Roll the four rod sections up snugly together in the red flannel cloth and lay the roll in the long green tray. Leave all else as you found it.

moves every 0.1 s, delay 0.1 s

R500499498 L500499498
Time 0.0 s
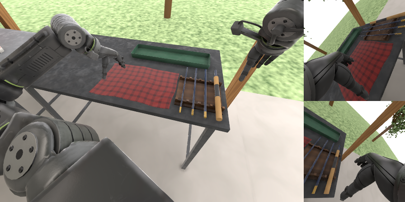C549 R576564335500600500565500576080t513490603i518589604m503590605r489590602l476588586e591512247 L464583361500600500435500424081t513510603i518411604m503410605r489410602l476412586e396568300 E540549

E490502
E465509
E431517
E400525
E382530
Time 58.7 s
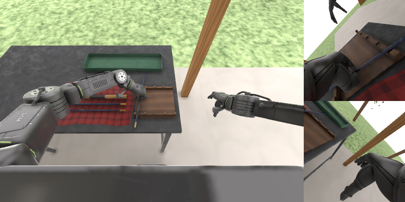C559 R577642327500600500499500600080t513490603i518589604m503590605r489590602l476588586e628561261 L487665352500600500400500500000t514471590i516455592m506463555r492466549l482466545e423591300 E500559

hold
L499490498e496492503
L498480498
L493467496500496500500
L487461493500492500500
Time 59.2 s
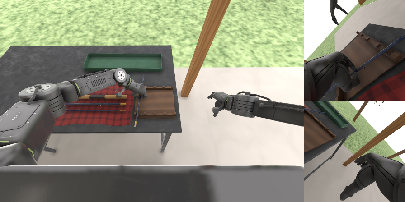C559 R577642327500600500499500600080t513490603i518589604m503590605r489590602l476588586e628561261 L486662351500600501400500499000t514471590i516455592m506463555r491465549l482466545e421589300 E500559

R499499499 L478464490500485500500
L472475487500481500500
L468486485499478499500
L467494485499477499500e465484479
L467498485499476499500
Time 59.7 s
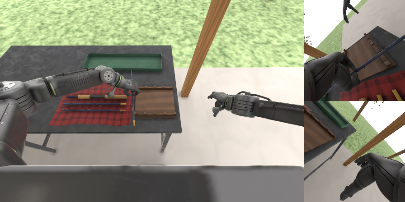C559 R577642327500600500499500600080t513490603i518589604m503590605r489590602l476588586e628561262 L476650347500600501403500475000t514471590i516455592m506463555r491465549l482466545e406580296 E500559

L467500485500476500500
L467500484500477500500
L467500484500477500500
L467500485499477500500
L467499485500476500500
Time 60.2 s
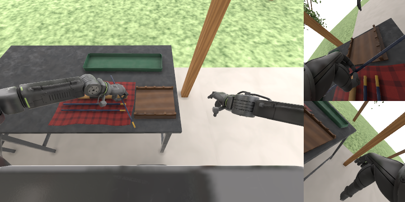C559 R577642327500600500499500600080t513490603i518589604m503590605r489590602l476588586e628561262 L462650341500600501418500443000t514471590i516455592m506463555r491465549l482466545e393575285 E500559

L468500485500476500500
L468500485500476500500
L468500485500477500500
L467500485500477500500
L467500485500476500500
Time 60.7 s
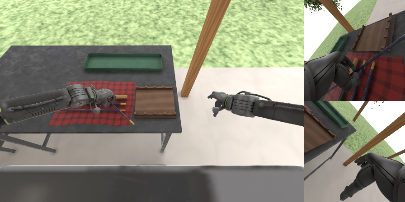C559 R577642327500600500499500600080t513490603i518589604m503590605r489590602l476588586e628561262 L448650335500600500443500418000t514471590i516455592m506463555r491465549l482466545e384575272 E500559

L467500485500476500500
L467500485500476500500
L467500485500477500500
L467500485500477500500
L468501485500477500500
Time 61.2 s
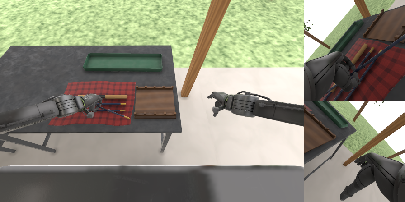C559 R577642328500600500499500600080t513490603i518589604m503590605r489590602l476588586e628561262 L434650329500600501475501403000t514471590i516455592m506463555r491465549l482466545e379573261 E500559

L468507485500477500500
L470513486500478500500
L478521489500483500500
L487524493500490500500
L495519497
